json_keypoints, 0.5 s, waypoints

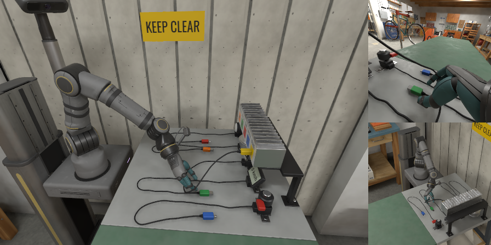R 514 -152 45, 62 2 -79, 4 -100 0, 21, tips 13 16 105, 13 63 105, 6 37 62. Base. Camera 527 -606 536, -8 86 -50, 100 8 -2
{"arm": {"points": [439.6, -154.5, 139.5, 512.8, -131.1, 45.1, 514.4, -172.0, 45.1], "thumb": [12.9, 16.1, 104.8], "index": [13.3, 62.6, 105.1], "middle": [5.5, 36.6, 61.8]}, "base": [0.0, 0.0, 0.000]}

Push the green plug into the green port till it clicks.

{"arm": {"points": [464.3, -162.9, 109.2, 537.7, -144.1, 14.8, 538.9, -175.9, 14.7], "thumb": [13.0, 23.6, 104.3], "index": [13.3, 56.4, 105.1], "middle": [5.5, 36.5, 61.2]}}
